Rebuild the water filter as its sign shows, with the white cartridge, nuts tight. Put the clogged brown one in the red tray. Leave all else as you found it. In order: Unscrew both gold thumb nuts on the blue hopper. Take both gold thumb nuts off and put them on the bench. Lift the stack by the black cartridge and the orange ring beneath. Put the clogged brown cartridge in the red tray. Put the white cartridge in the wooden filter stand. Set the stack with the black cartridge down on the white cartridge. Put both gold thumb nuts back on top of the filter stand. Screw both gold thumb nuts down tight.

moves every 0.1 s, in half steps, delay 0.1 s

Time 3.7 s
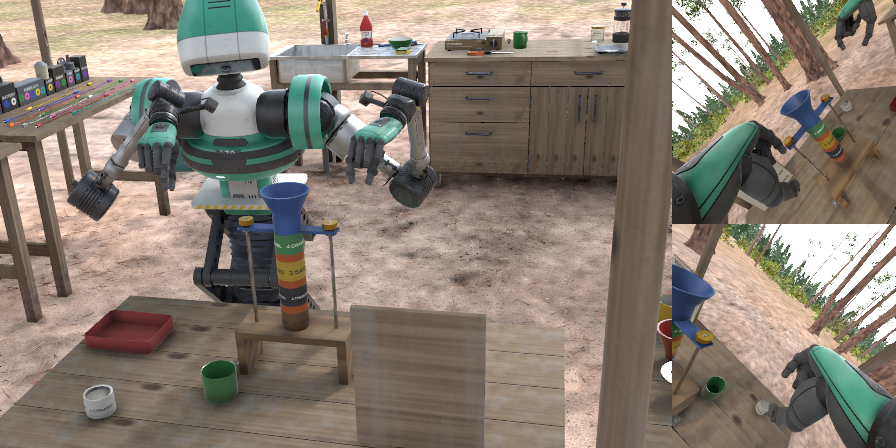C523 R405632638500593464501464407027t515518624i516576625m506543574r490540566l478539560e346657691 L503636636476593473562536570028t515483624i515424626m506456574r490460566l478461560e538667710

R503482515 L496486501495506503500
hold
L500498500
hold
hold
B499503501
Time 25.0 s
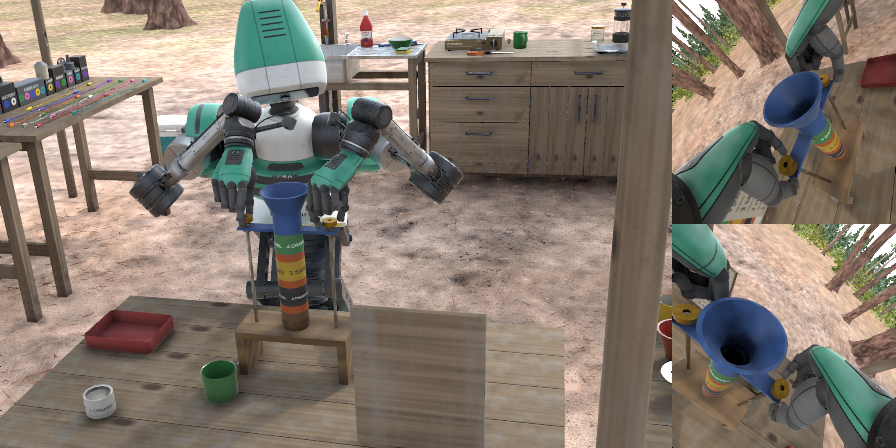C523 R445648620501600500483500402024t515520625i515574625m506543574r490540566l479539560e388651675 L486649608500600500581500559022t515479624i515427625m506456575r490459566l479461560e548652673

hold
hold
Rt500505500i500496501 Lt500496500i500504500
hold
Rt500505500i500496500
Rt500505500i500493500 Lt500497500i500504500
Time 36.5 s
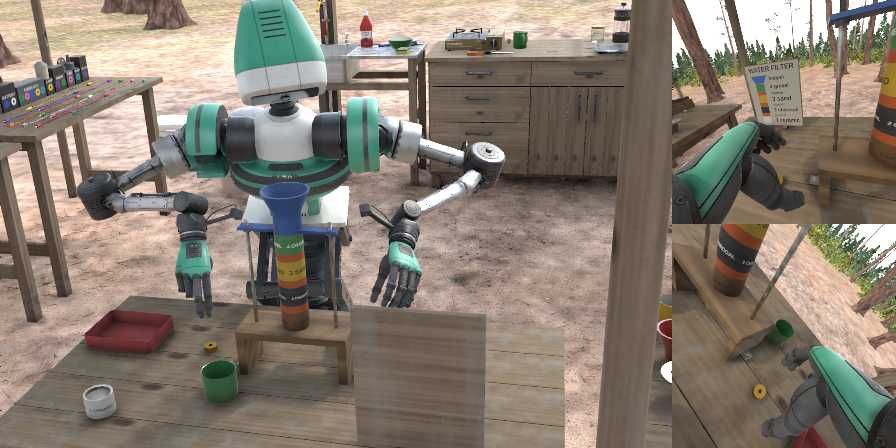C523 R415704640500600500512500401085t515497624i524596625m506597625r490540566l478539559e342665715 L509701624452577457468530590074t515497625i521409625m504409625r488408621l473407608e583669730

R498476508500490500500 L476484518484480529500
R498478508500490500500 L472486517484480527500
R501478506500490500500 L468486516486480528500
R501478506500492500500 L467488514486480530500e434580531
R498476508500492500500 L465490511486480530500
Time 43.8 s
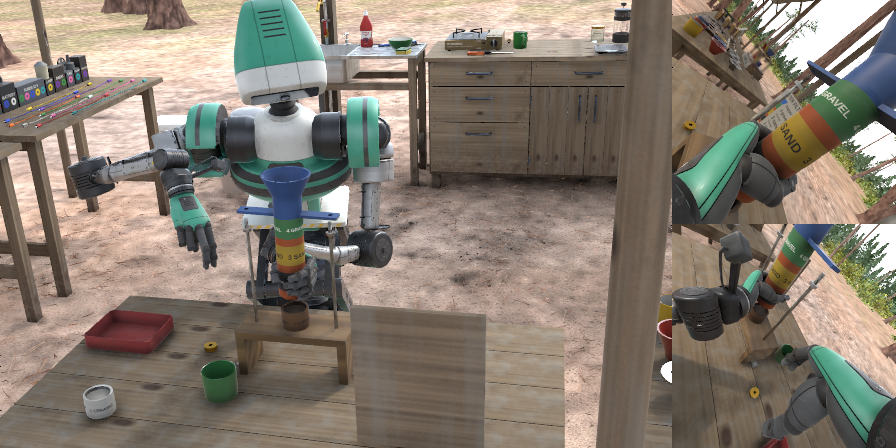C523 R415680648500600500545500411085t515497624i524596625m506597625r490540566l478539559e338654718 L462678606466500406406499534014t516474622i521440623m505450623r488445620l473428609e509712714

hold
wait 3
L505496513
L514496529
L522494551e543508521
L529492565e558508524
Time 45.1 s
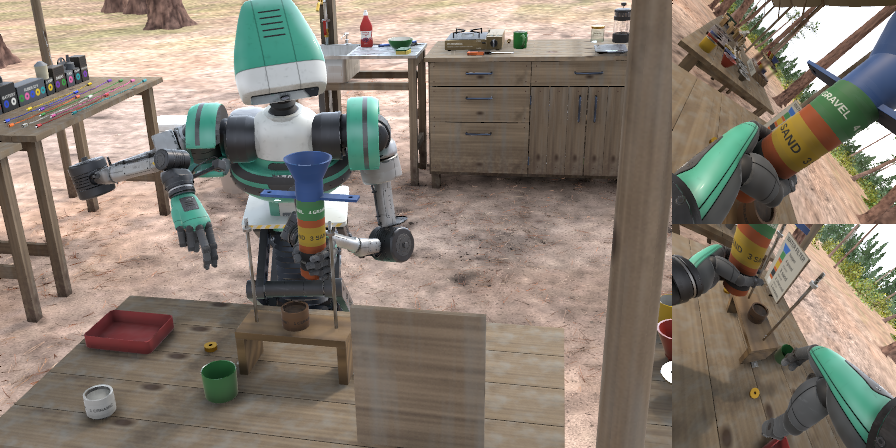C523 R417681647500600500542500409085t515497624i524596625m506597625r490540566l478539559e340656714 L477676626468500405405499532014t516474622i521440623m505450623r488445620l473428609e527714728

R593510486500526500500 L589490486500486498500e533496511
R605512485500530500500 L590490478502486498500e531494500
R607512487500530500500 L589486475500486500500e529492498
R604514489500530500500 L587488475500486500500e529492496
R603512484500530500500 L586488477502488500500e531490496
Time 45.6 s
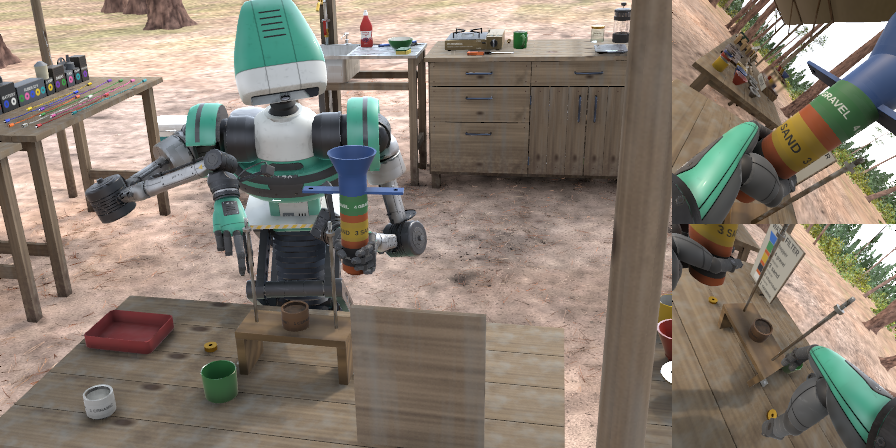C523 R443684644500600501519501402085t515497624i524596625m506597625r490540566l478539559e363662689 L502674621480500402402500520014t515474622i521440623m504450623r488445620l473428609e536712730

R594512468500528498500 L587488475502490500500e533488497
R583512452498524498500 L587488473502492500500e535488497
R556510434498514500500 L587488473502494500500e536486495
R532510423 L587488473500494500500e536486495
R513508415 L585488473500492498500e532484492
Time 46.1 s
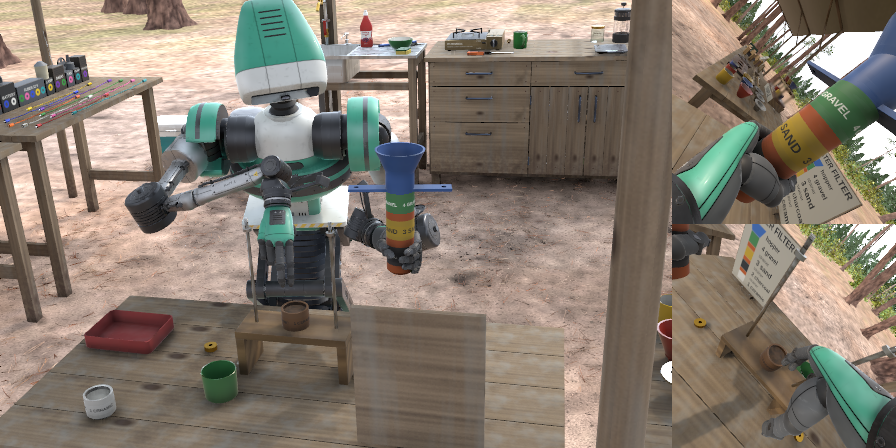C523 R464688631500600501498501400085t515497624i524596625m506597625r490540566l478539559e386662678 L526672613487500401401499513014t515474622i521440623m504450623r488445620l473428609e545708729

R505506417 L581488474t500475493i500508498m500501500r501506498l501503499e528484492
R501502435 L563488480502496500500e522488492
R499502455498500498500 L543492488502496500500e516492493
R499500477 L519494496e507496495
R497498493 Le503498496
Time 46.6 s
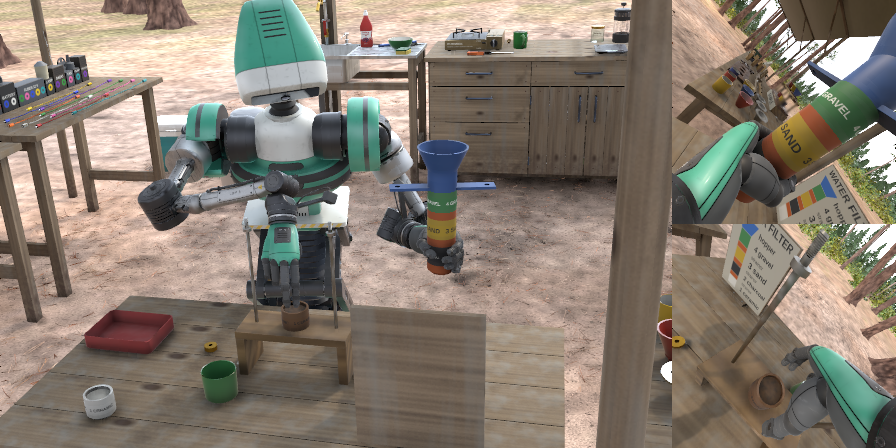C523 R466689614500600501498501400085t515497624i524596625m506597625r490540566l478539559e391660676 L543670607491500400400499509015t515474622i521439623m504449624r488445620l473430608e550706727

L500496502
hold
hold
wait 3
L498496502
R499498504 Lm500502499r500506497l500502500
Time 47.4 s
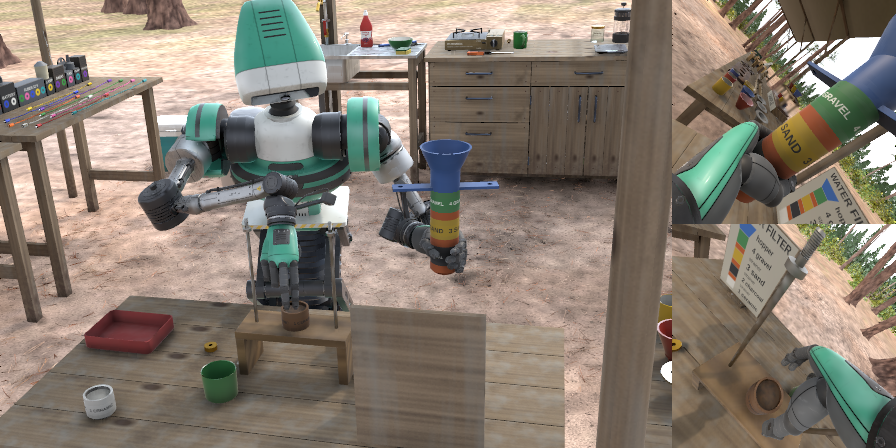C523 R466689613501600500498500400085t515497624i524596625m506597625r490540566l478539559e391660676 L543670607491500400400500509015t515474622i521439623m504449624r488445620l473430608e550706727

L498496502
hold
Lr501504499l500502500
hold
Rt500503500i500497500m500497500
R500504500t500506500i500495500m500495500
R500512502i500495500m500495500
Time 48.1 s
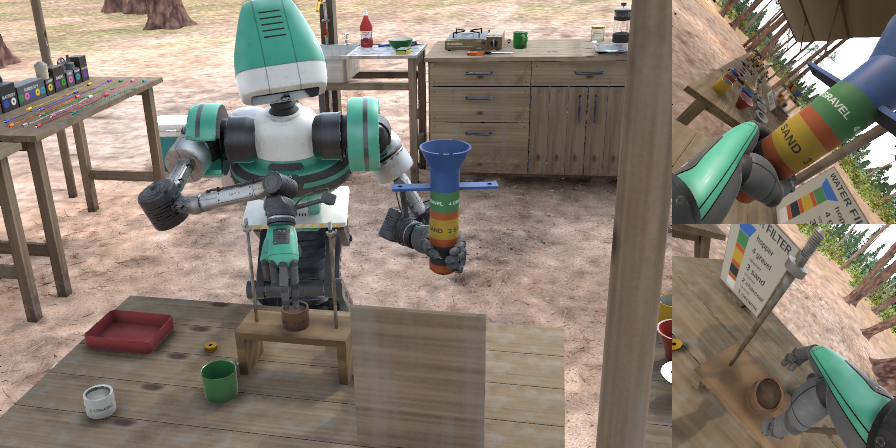C523 R466689613501600500498500400079t515500624i524594625m506594625r490540566l478539559e391660676 L543670607491500400400500509015t515474622i521439623m504449624r488445620l473430608e550706727

R500522502t500505500i500495500m500495500
R500530502500500502500t500505500i500495500m500495500
R499534504t500505500i500495500m500495500
R499532504t500505500i500495500m500495500
R500524502t500505500i500495500m500495500
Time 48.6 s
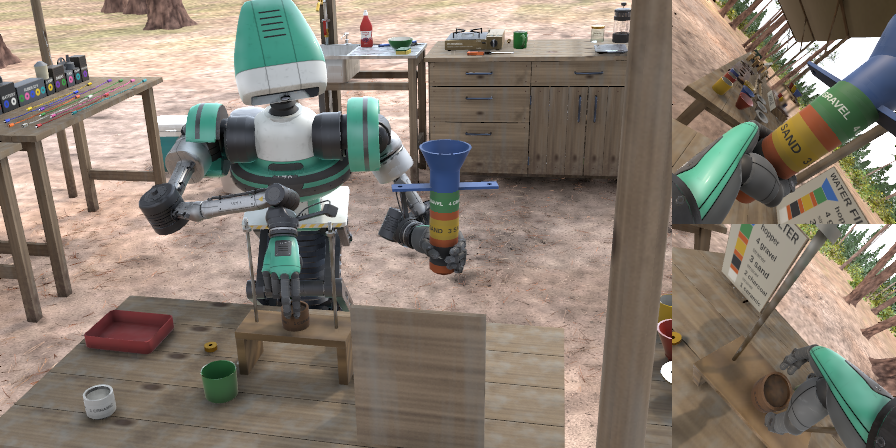C523 R466697614500600500498500400064t515508624i524586625m506587625r490540566l478539559e390664677 L543670607491500400400500509015t515474622i521439623m504449624r488445620l473430608e550706727

R500516502t500505500i500495500m500495500
R500508502t500505500i500495500m500495500
Rt500504500i500495500m500495500
Rt500504500i499500500m500495500
Rt500505500i500498500m500498500
Rt501517498i499491499m500493498r500500498l501501498
Rt502528494i499485498m500487496r500500497
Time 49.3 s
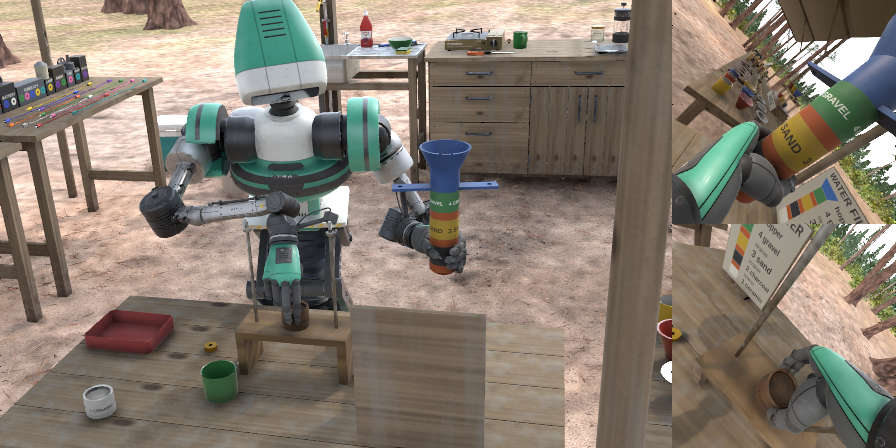C523 R466700614500600500498500400052t515513624i524581625m506580625r490540565l479539559e390665677 L543670607491500400400500509015t515474622i521439623m504449624r488445620l473430608e550706727

Rt503531493i499483498m500485496l501500497
Rt503532492i498482497m500484496r500500497l500500498
Rt502532492r500500497l500500498
Rm500484496r500500497l500500498
Rr500500497l501501498
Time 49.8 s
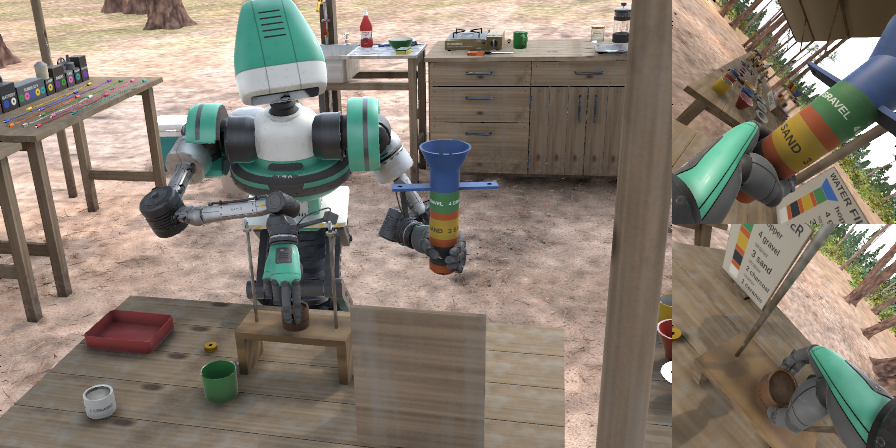C523 R466700614500600500498500400050t515515624i524580625m506579625r490540561l479540555e390665677 L543670607491500400400500509015t515474622i521439623m504449624r488445620l473430608e550706727

Li500507499m500501501
Rr500501497l500501498
R500494502
R500486502 Lt501475493i500509498m500503498l501502500
R500466500r499501499l500501498
R499446506
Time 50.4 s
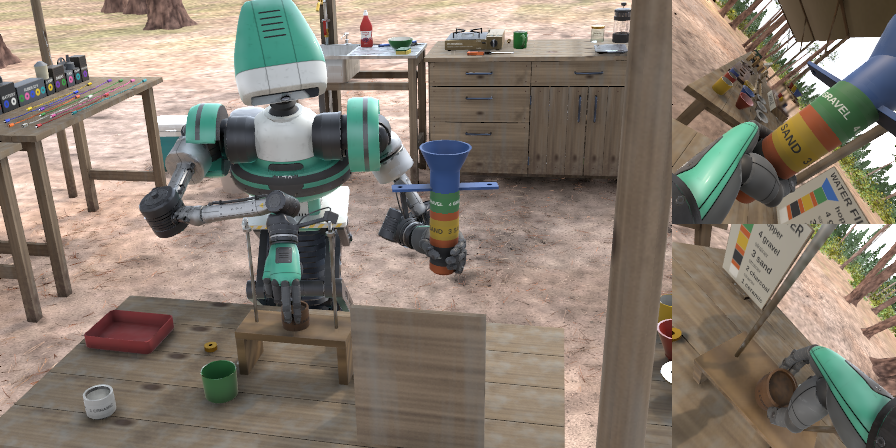C523 R466697613500600501498501400050t515515624i524580625m506579625r490541557l479541552e391664677 L543670606491501400400499509016t515474622i521438624m504449624r488445620l473430608e550706727

R498440530498502500500
R497452556500504500500r500501499e484484499
R494470578500508500500e479494504
R487488595500510500500e476508507
R470500598502510500500e464516515
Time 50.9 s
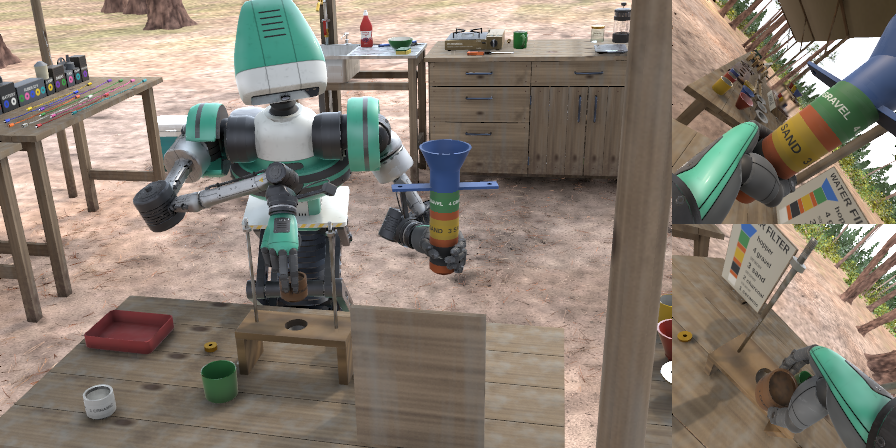C523 R465687629500600499493499400050t515515624i524580625m506579625r490542556l478542551e386662677 L543670607491500400400500509015t515474622i521438624m504449624r488445620l473430608e550706727

R447506587502510502500e451518521
R424508562502512502500e435514529
R408516540502512500500e421514539
R399516526502510500500e412508549 Lm500501500r500504498l500502500
R396518519502510500500e413504558
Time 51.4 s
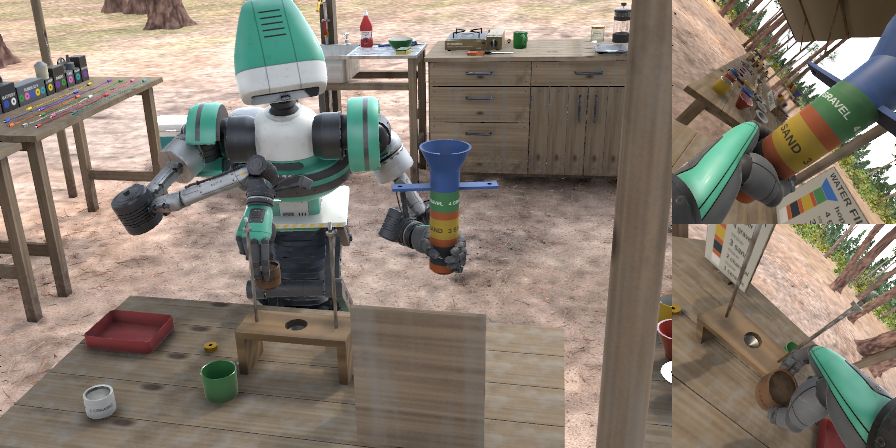C523 R447689644500600499484499401050t515515624i524580625m506579625r490542556l478542551e372665684 L543670607491500400400500509015t515474622i521438624m504449624r488445620l473430608e550706727

R396516518502510500500e415498564
R396516518502508502500e418494571 Lr500502499
R399516516500508502500e421486578
R399516516500510500500
R399516516502510500500
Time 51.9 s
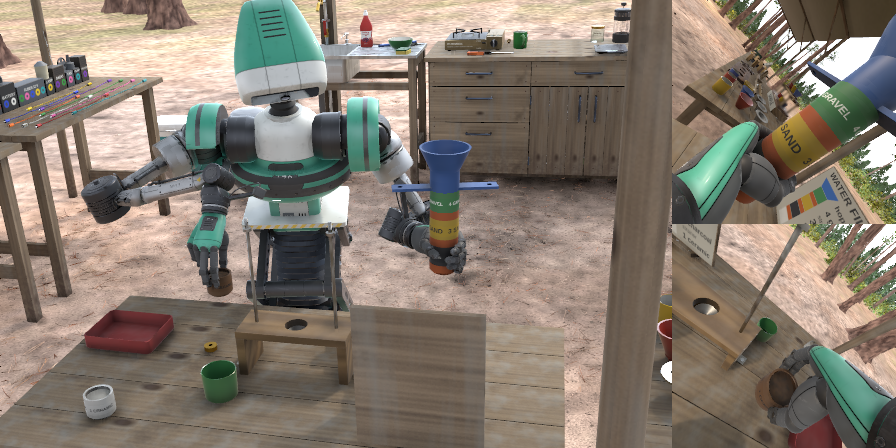C523 R417695648500600500475500403050t515515624i524580625m506579625r490542556l478542551e345663707 L543670607491500400400500509016t515474622i521438624m504448624r487445619l472430608e550706727

R399514516502510502500
R399514516500510502500
R399514516500508500500
R399514516500508500500
R398514518500510500500
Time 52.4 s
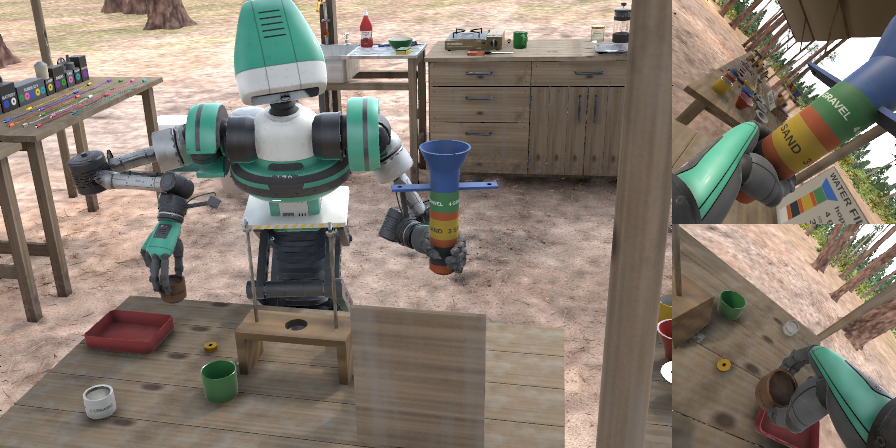C523 R392699652500600500468500405050t515515624i524580625m506579625r490542556l478542551e334654728 L543670607491500400400500509016t515474622i521438624m504448624r487445619l472430608e550706727

R399516516500510500500
R403520515500510502500
R418526514500508502500
R437532509500506500500 Lt502475493i500510497m501503499r501502500
R466530505
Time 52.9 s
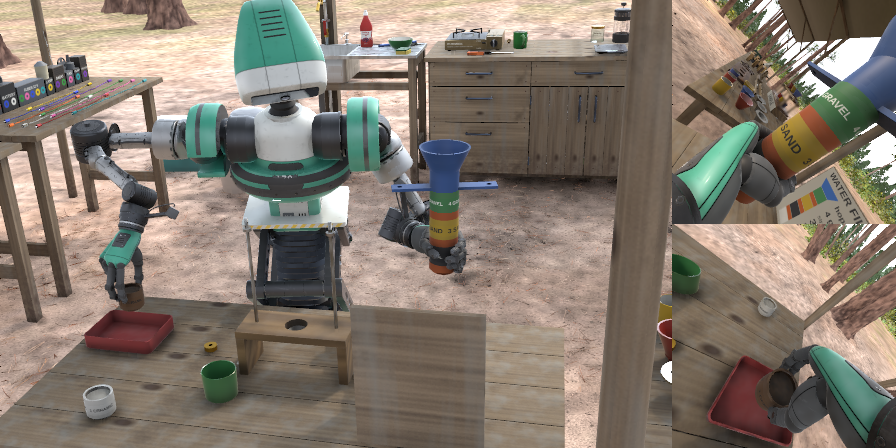C523 R365706656500600500459500409050t515515624i524580625m506579625r490542556l478542551e331638750 L543670607491500400400500509016t515474622i521438623m504448624r487445620l472430608e550706727

R489526504
R500514502 Li500508498r500503499
hold
hold
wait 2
R500508500
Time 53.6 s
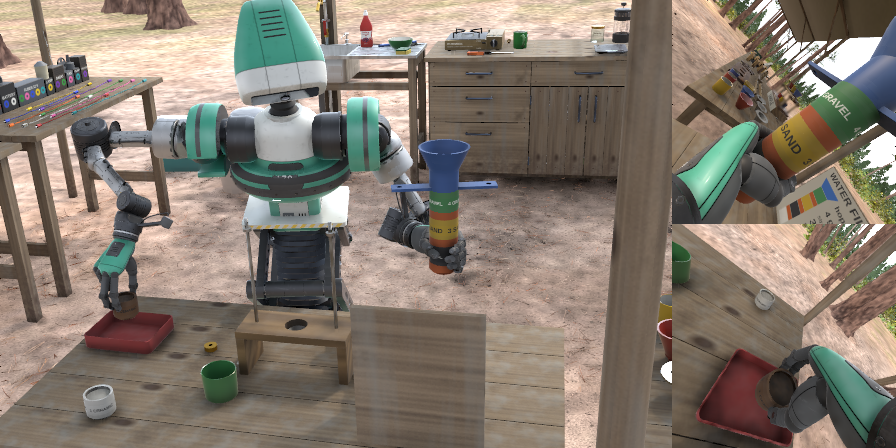C523 R364710657500600500459500409050t515515624i524580625m506579625r490542556l478542551e331639750 L543670607491500400400500509015t515474622i522439623m504448624r488444620l473430608e550706727

R502520498
R503534495
R504542493498498498500
R501542494
R500534498
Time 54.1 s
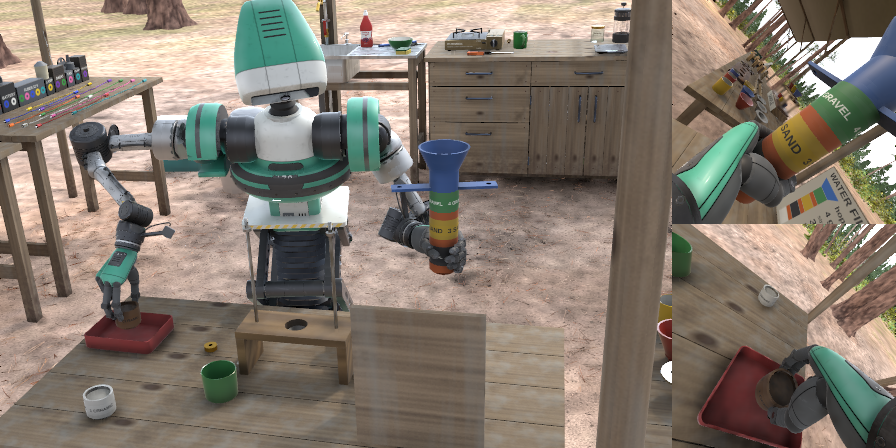C523 R365718655500600500460500408050t515515624i524580625m506579625r490542556l478542551e331643747 L543670607491500400400500509015t515474622i522439623m504448624r488444620l473430608e550706727

R500522500
R500510500
Lt503475493i499507499
R500500502
hold
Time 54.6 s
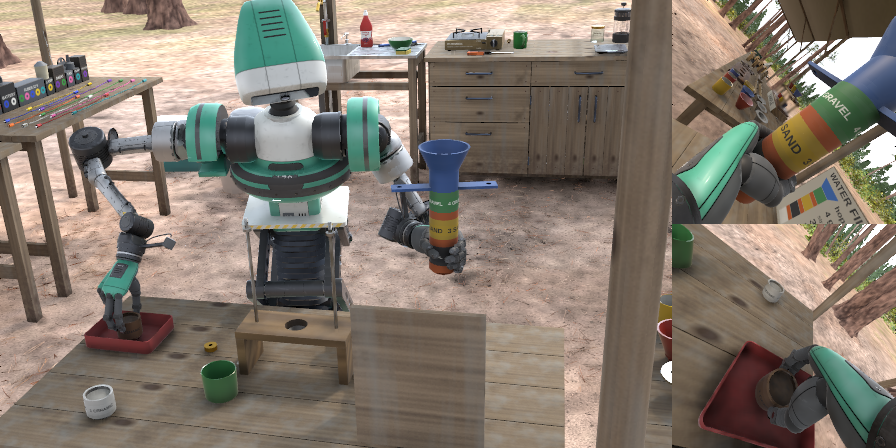C523 R365723655500600500460500408050t515515624i524580625m506579625r490542556l478542551e331644746 L543670607491500400400500509016t515474622i521438624m504449624r488444620l473430608e550706727

R500498502 Li500509497
Rt503524495i499487498m500488497r500501500
Rt501508499i500495499m500496499
Rt500499500i500501500m500501500r500499500
R500496502r500499500 Li500507499m500503498
R500494502t500499500i499502500m500502500
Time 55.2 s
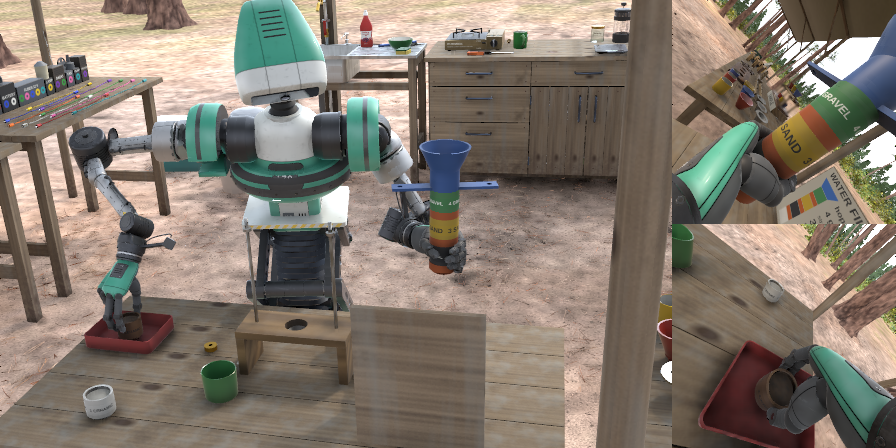C523 R365722655500600500460500408054t515512624i524582625m506581625r490542556l478542551e331644746 L543670607491500400400500509015t516474622i521439623m504449624r488444620l473430608e550706727

R500494500t500499500i500502500m500502500
R500492500t500494500i500506500m500506500r500500501l500499501
R500480502t500489500i500510500m500511500r500498503
R500462502t500486500i500514500m500515500r500499506l500498505
R499436496i500510500m500510500l500499504
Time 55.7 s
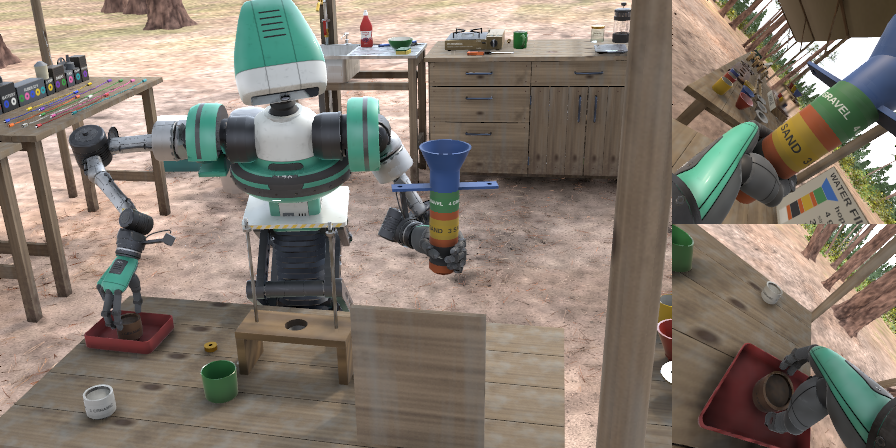C523 R365718655500600500460500408075t515502625i524593625m506592625r490540559l478540553e331642747 L543670607491500400400500509015t515474622i522438623m504449623r488444620l473430608e550706727

R499418484i500504500m500504500r500500503l501498504 Li499509498m500501500l501502500
R501432455500494500500t500499500r500500502l501499504
R501460425500488500500r500500502l501500504
R502484409500488500500r500500502
R502498402500488500500r500500502e512548423
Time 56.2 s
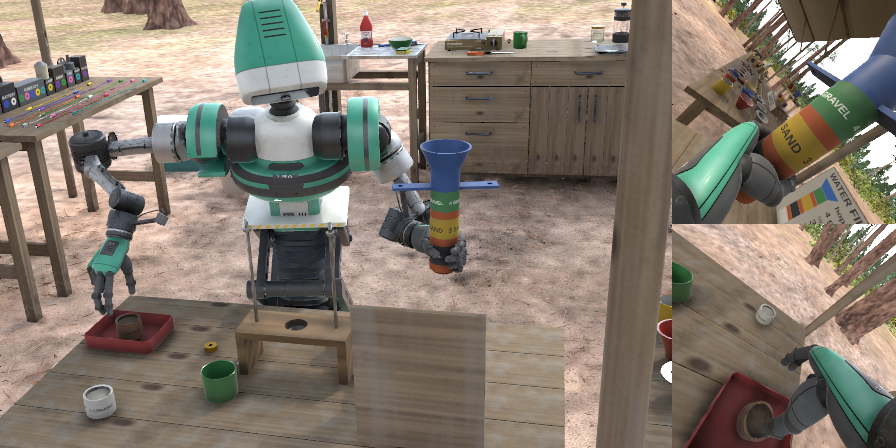C523 R365704640500600500466500406085t515497625i524597625m506596625r490540564l479539559e332648739 L543670607491500400400500509015t516474622i521438624m504449624r488444620l473431608e550706727

R502504402500488500500r500500502e518540420
R502502400498488500500e524538421
R502506402498488500500e532540423
R502506402498486502500e536532424
R502506402498486502500
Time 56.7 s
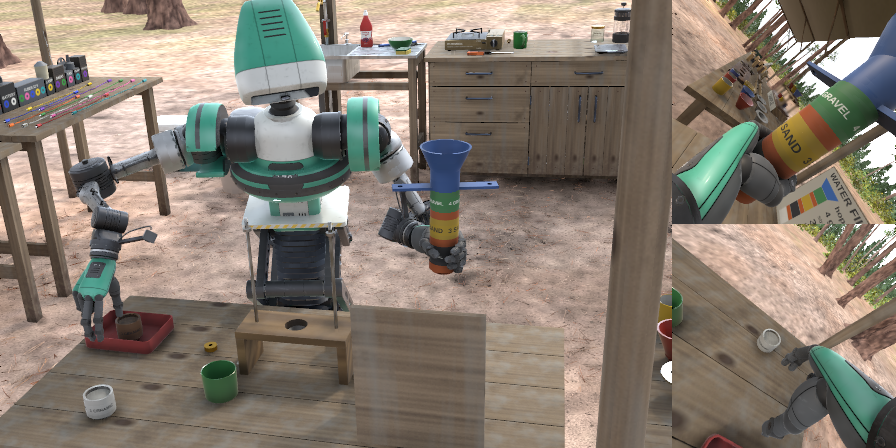C523 R366705613501600501478501402085t515497625i524597625m506596625r490540566l479539560e339658717 L543670607491500400400500509015t516474622i521438624m504449624r488444620l473431608e550706727

R502506400498488500500 L500498502
R502506400498488500500
R502506402498488502500
R500510412498490502500
R499516426498492502500
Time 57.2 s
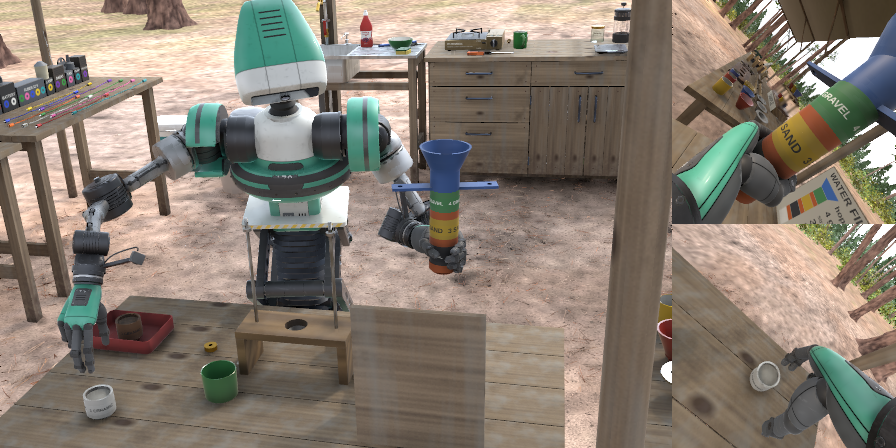C523 R366707587501600501489501401085t515497625i524597625m506596625r490540566l479539560e355662695 L543670607491500400400500509015t516474622i521438624m504449624r488444620l473431608e550706727

R499522455498494502500
R499522484
R496514499
hold
hold
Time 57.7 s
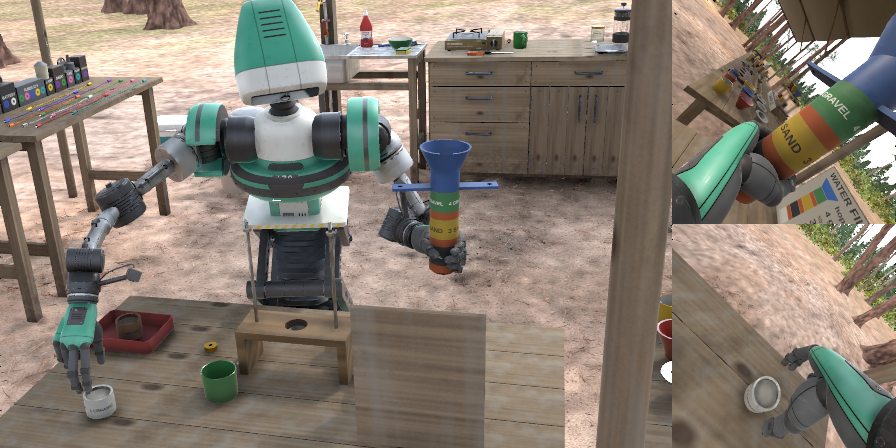C523 R366711581500600501492501400085t515497625i524597625m506596625r490540566l479539560e362662690 L543670607491500400400500509015t516474622i521438624m504449624r488444620l473431608e550706727

hold
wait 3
R500506500t500504500i500495500m500495500
R502516500
R504528501t500504500i500495500m500495500
R504538501t500504500i500495500m500495500
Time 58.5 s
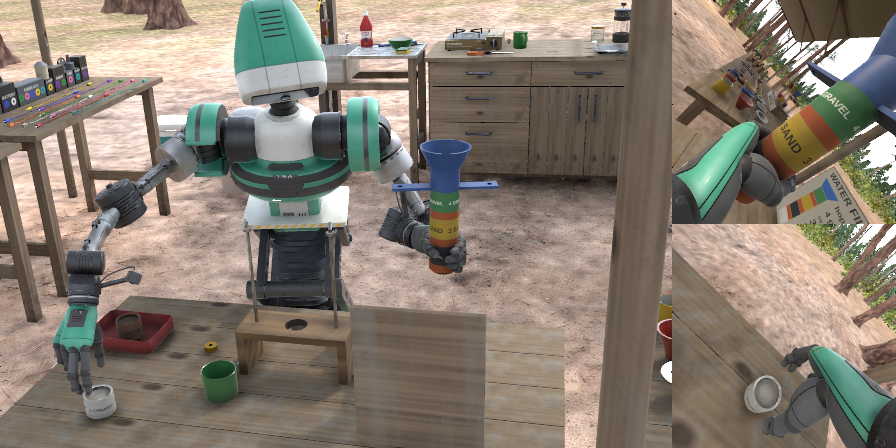C523 R366713581500600500492500400077t515501625i524592625m506592625r490540566l479539560e362664690 L543670607491500400400500509015t516474622i521438624m504449624r488444620l473431608e550706727

R502542500t500504500i500495500m500495500
R502538500t500504500i500495500m500495500 Lt501476493i500510497l500501500
R500528502t500504500i500495500m500495500
R500518502t500504500i500495500m500495500
Rt500504500i500495500m500495500
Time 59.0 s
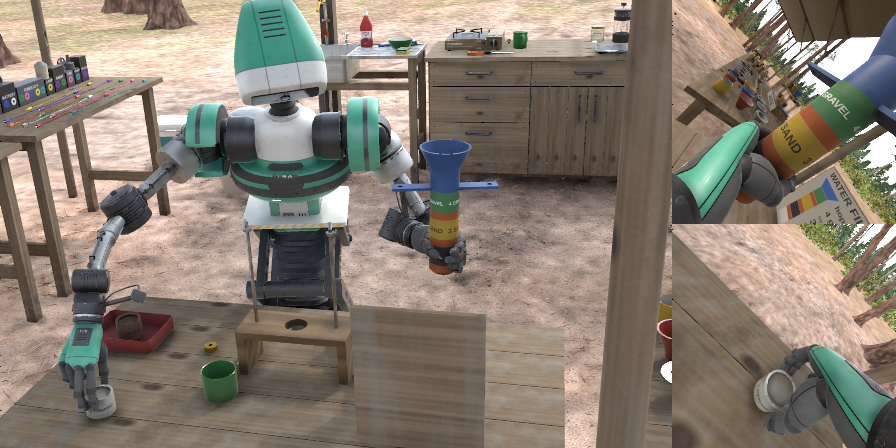C523 R367723581500600500492500400064t515506625i524585625m506585625r490540566l479539560e365667689 L543670607491500400400500509015t515474622i521439623m504449624r488444620l473430608e550706727

Rt500504500i500495500m500495500
Rt500504500i500495500m500495500
R500500502t500504500i500495500m500495500
Rt500499500i500499500m500495500
Rt501506500i499497500m500497499
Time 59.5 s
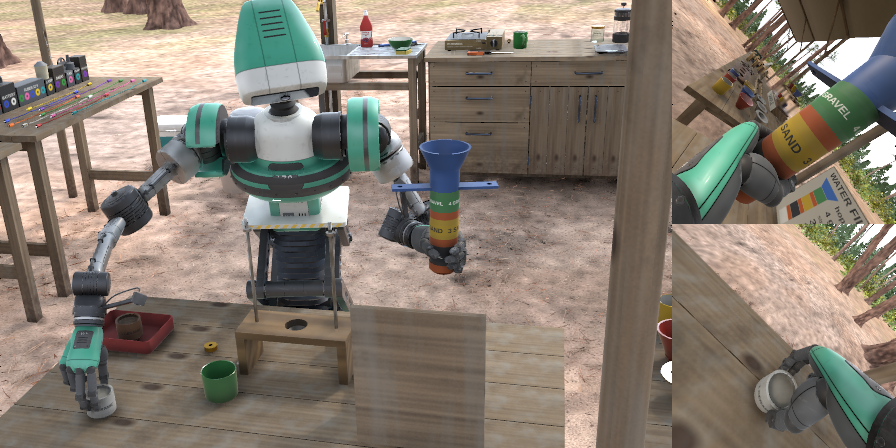C523 R367724581500600500492500400054t515510625i524579625m506578626r490540566l479539560e365667689 L543670607491500400400500509015t515474622i521439623m504449624r488444620l473430608e550706727

Rt501519498i499492499m500493498r500500498l500500498
Rt502532494i498486497m500488496r500500497
Rt502533493i499485497m500486496l501500497 Li500508498m500503499
R500498500t502533493i499482497m500484496r500500497
Rr500500497l501500498
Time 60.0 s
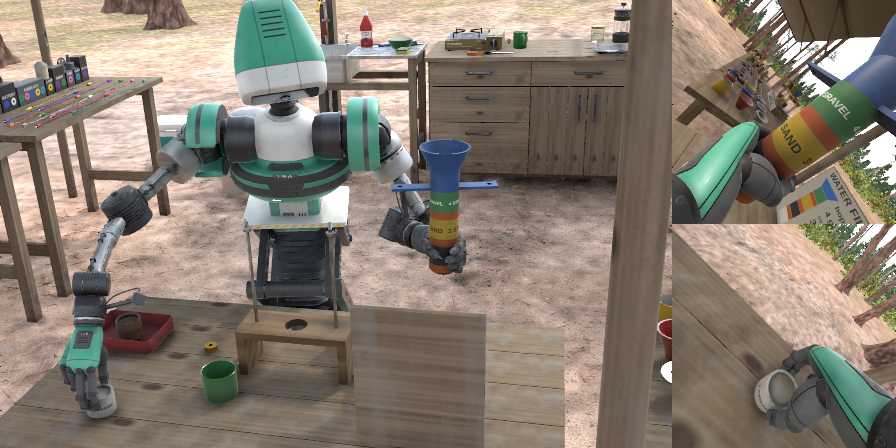C523 R367724581500600500492500400050t515513624i524578625m506577625r490540563l479540557e365667689 L543670607491500400400500509015t515474622i521439623m504449624r488444620l473430608e550706727

Ri498482497l500500498
Rr500500497l500500498
hold
R500488502t503533492r500501497l500500498
R500470502
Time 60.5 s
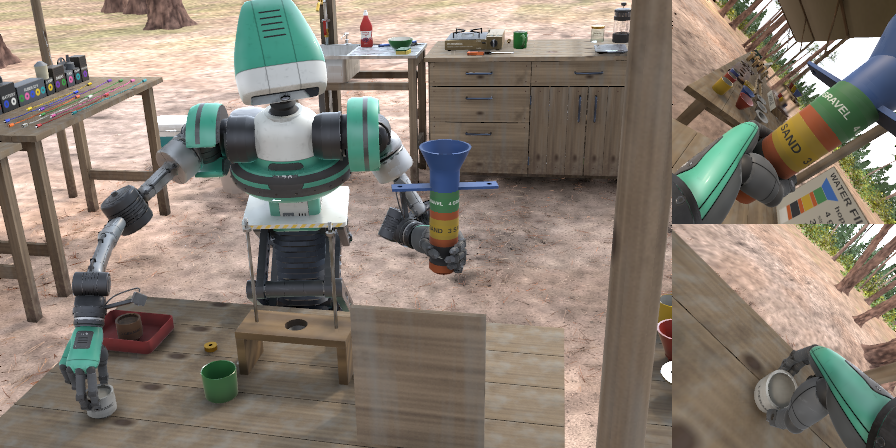C523 R367723581500600500492500400050t515512625i524577625m506577625r491540559l479540554e364667689 L543670607491500400400500509015t515474622i521439623m504449624r488444620l473430608e550706727

R498442500l500501498e483474503
R500414502r499501498e479464502
R503398507e478464506
R511396515e478468508
R527412530r500502499l500501499e472476519
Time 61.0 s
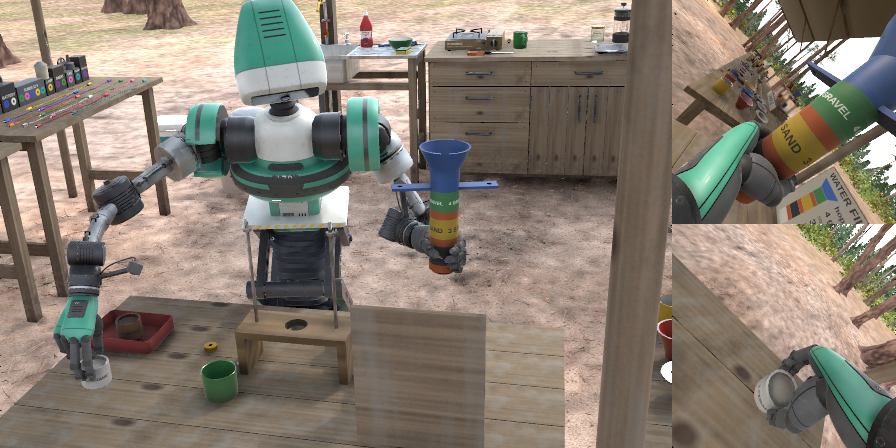C523 R368702582500600500492500400050t515512624i524577626m506577625r490542556l479541552e359659691 L543670607491500400400500509015t515474622i521439623m504449624r488444620l473430608e550706727

R547434550
R560458565
R568480575500498500500
R572492578
R572496576
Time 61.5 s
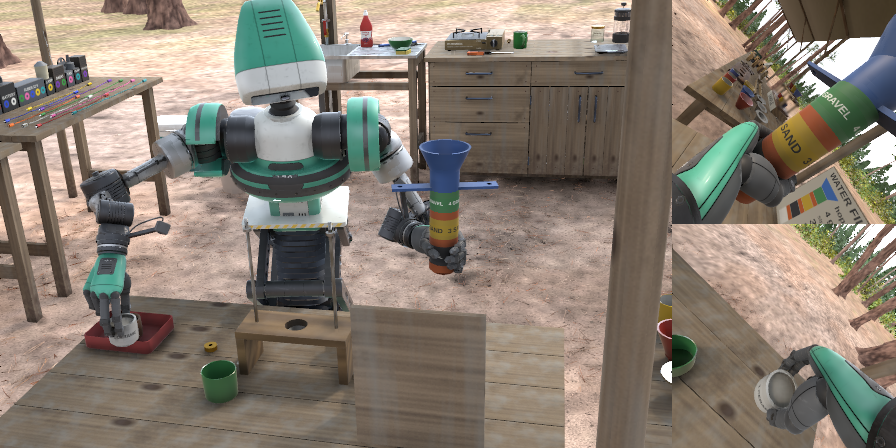C523 R384692599500600499493499400050t515512624i524577626m506577625r490543556l478542551e349658700 L543670607491500400400500509015t515474622i521439623m504449624r488444620l473430608e550706727

R572496576
R574498578e486498518
R574498578
R574498576500498498500
R572498576502496500500
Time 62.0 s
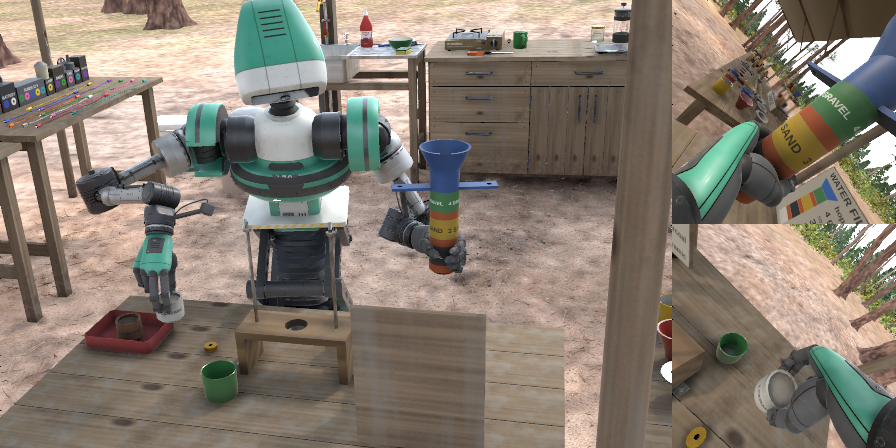C523 R404691619500600499493499400050t515512624i524577626m506577625r490543556l478542551e346659705 L543670607491500400400500509015t515474622i521439623m504449624r488444620l473430608e550706727

R572498576 Li499507499l501502500
R574496576
R574496576
R577498571500498498500e524508472 Lt501476494i500509498
R586500558e539508459
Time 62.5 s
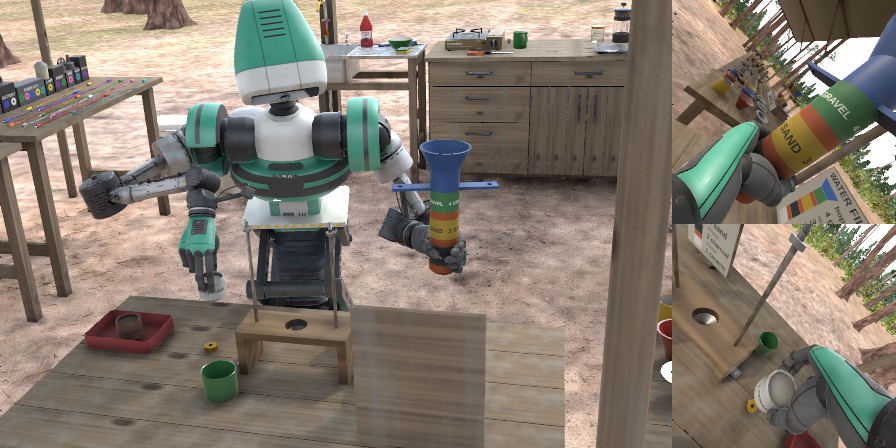C523 R424691639500600499495499400050t515512624i524577626m506577625r490543556l478542551e350662701 L543670607491500400400500509015t515474622i521438624m504449624r488444620l473430608e550706727

R594500538
R601500517
R602504500502498500500
R602504490
R597504477500498500500e588500451
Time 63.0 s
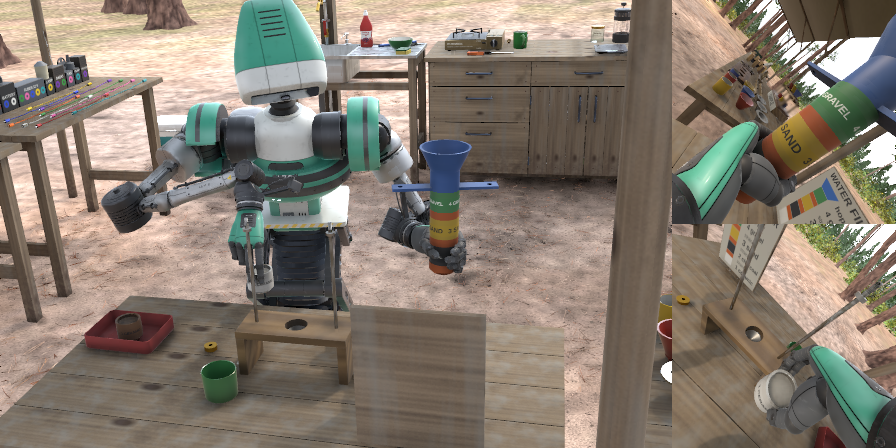C523 R451692643500600500496500400050t515512624i524577626m506577625r490543556l478542551e371665685 L543670607491500400400500509016t515474623i521438624m504449624r488444620l473430608e550706727

R587504456e579492461
R563506431498498498500e565490472
R535506411e544490483
R512506402498498498500e531490488
R504508401e529490490
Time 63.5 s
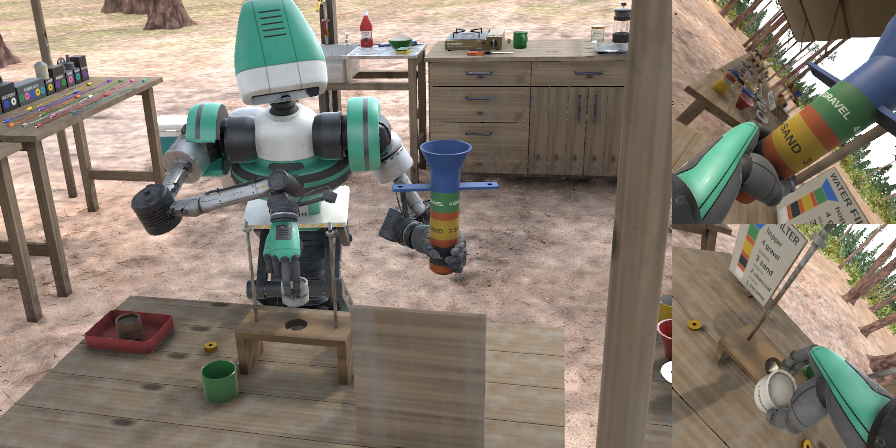C523 R466694626500600500497500400050t515512624i524577626m506577625r490543556l478542551e385663678 L543670607491500400400499509016t515474623i521438624m504449624r488444620l473430608e550706727

R499510424
R497512463
R496510489
hold
hold
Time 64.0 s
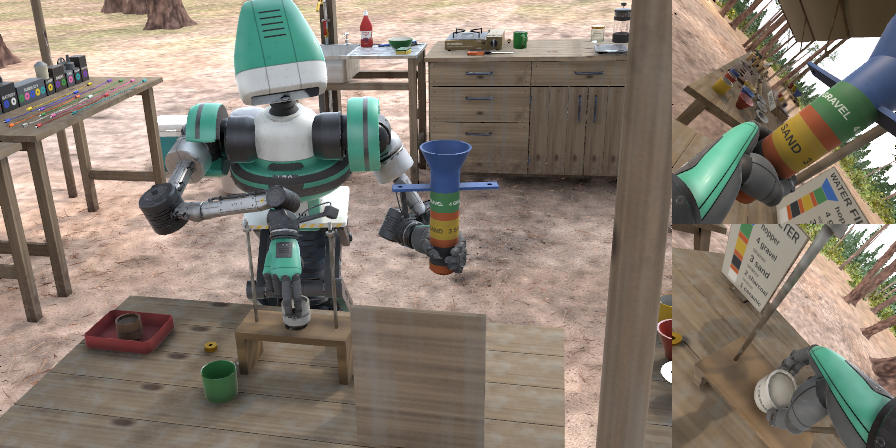C523 R466697613500600500498500400050t515512624i524577626m506577625r490543556l478542551e390663677 L543670607491500400400500509016t515474623i521438624m504449624r488444620l473430608e550706727

hold
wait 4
R498502500
R498508498
R498512500
R500512502500498500500
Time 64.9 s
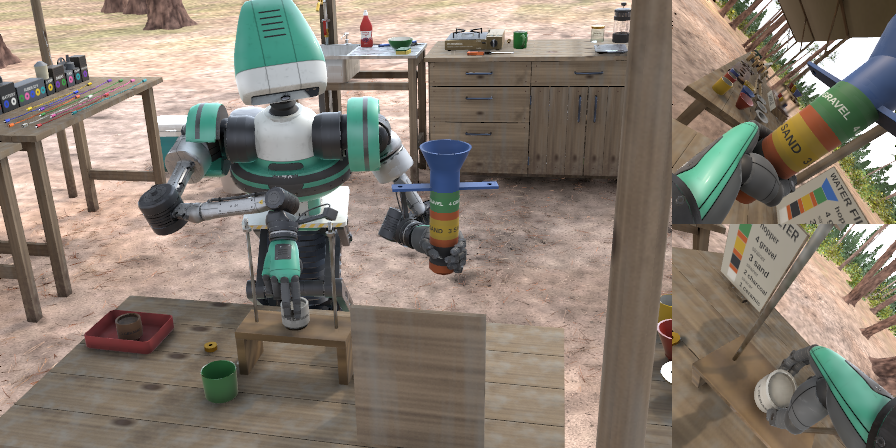C523 R466698613500600500498500400050t515512624i524577626m506577625r490543556l478542551e390664677 L543670607491500400400500509016t515474623i521438624m504449624r488444620l473430608e550706727

R500512502500488500500
R500512502500480500500
R498512502500494500500
R498516502500512500500
R498518502502520502500 Lt502475493i500510497m500502499l500501500
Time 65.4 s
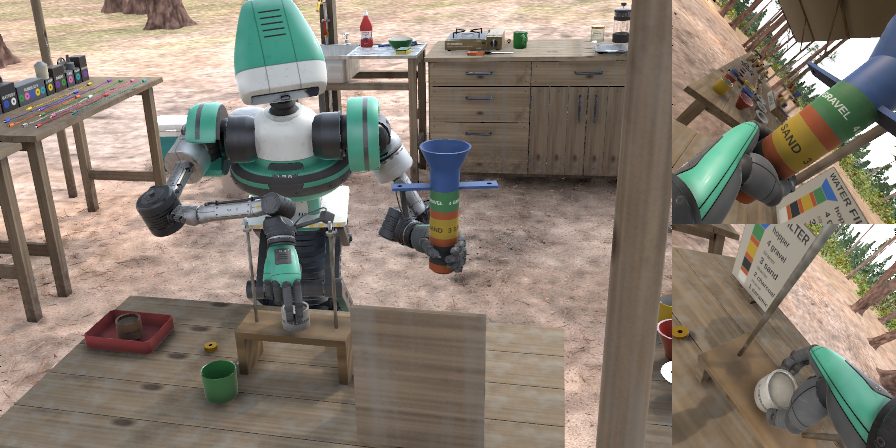C523 R466700613501600499504499400050t515512624i524577626m506577625r490543556l478542551e389665678 L543670607491500400400500509016t515474623i521438624m504449624r488444620l473430608e550706727

R498518502502520502500
hold
R498518502502506500500
Rt507533493m499483495 Li500508499
hold
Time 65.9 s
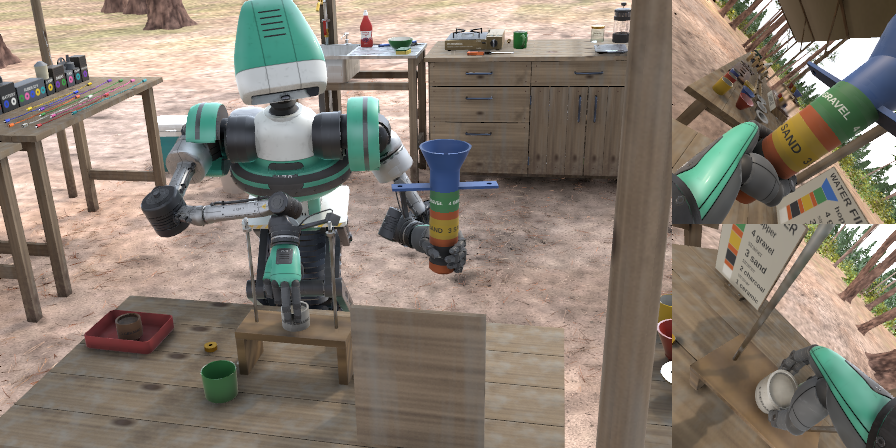C523 R466700613501600499493499400050t512512624i524577625m506577625r490543556l478542551e392665677 L543670607491500400400500509015t515474623i521439623m504449624r488444620l472430609e550706727

hold
R498514502t503517498i499491499m500491498
R498510502t499500500i501500500m501500500 Li499511497m500502500r500502500
R498506502t499499500i500501500m500501500
R498500502t499499500i500502500m500502500
